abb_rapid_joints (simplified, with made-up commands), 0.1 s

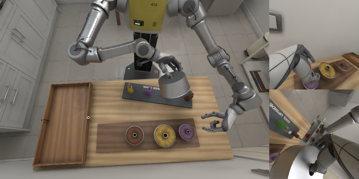R joints 73 31 -69 128 46 -43 -58, 496 204 338, 68 67 -31, -73 57 -37, 51, tips 13 17 134, 25 86 135, 6 84 136, -11 78 131. L joints 28 47 5 90 81 -69 26, 709 395 241, 6 -75 -66, -100 -3 -6, 26, tips 14 -21 134, 17 -80 135, 7 -47 80, -11 -44 71. Torso joints 812. Base. Camera 852 42 937, -38 -7 -92, -15 99 -1
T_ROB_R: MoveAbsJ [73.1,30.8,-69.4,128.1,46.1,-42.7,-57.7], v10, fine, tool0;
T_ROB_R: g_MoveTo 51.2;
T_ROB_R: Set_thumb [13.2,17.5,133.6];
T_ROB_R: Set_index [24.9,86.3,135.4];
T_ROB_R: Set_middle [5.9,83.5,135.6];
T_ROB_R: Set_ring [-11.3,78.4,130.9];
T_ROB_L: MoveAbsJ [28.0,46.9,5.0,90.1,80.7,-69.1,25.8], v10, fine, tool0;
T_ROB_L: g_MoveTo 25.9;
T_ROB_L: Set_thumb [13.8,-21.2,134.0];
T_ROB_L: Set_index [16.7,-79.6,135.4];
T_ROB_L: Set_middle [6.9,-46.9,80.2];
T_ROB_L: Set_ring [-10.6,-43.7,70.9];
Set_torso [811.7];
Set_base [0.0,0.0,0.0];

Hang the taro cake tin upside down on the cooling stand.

T_ROB_R: MoveAbsJ [77.2,27.1,-70.1,123.9,58.6,-42.9,-54.2], v300, fine, tool0;
T_ROB_R: g_MoveTo 36.3;
T_ROB_R: Set_thumb [14.2,52.5,124.6];
T_ROB_R: Set_index [23.2,63.7,131.4];
T_ROB_R: Set_middle [6.6,69.9,132.2];
T_ROB_R: Set_ring [-11.1,74.9,130.2];
T_ROB_L: MoveAbsJ [28.2,45.5,3.5,82.6,79.6,-67.0,19.8], v400, fine, tool0;
T_ROB_L: g_MoveTo 25.8;
T_ROB_L: Set_thumb [13.6,-21.2,133.9];
T_ROB_L: Set_index [17.3,-79.2,135.4];
T_ROB_L: Set_middle [6.9,-47.1,80.0];
T_ROB_L: Set_ring [-10.6,-43.8,70.8];
Set_base [0.1,-0.1,0.0];
